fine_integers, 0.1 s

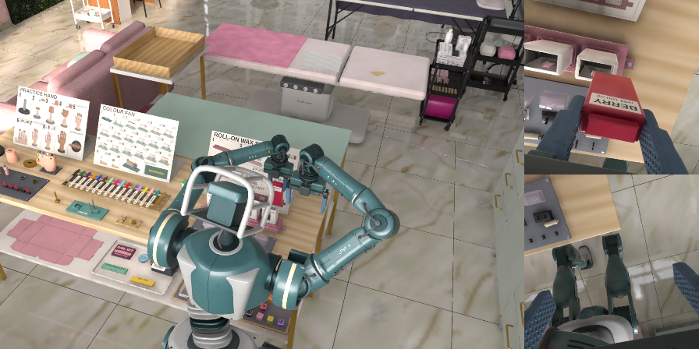R 311 -166 390, 0 0 -100, 0 -100 0, 110. L 543 8 230, 1 0 -100, 1 -100 0, 49. Base. Camera -842 -408 1466, 73 26 -63, 36 -93 4
31084,-16602,38996,31402,4,-18,11000,54333,751,23037,31379,123,128,4938,0,0,0

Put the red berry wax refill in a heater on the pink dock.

31065,-16636,38998,31414,3,-4,11000,54319,724,23086,31394,124,131,4155,0,-2,322
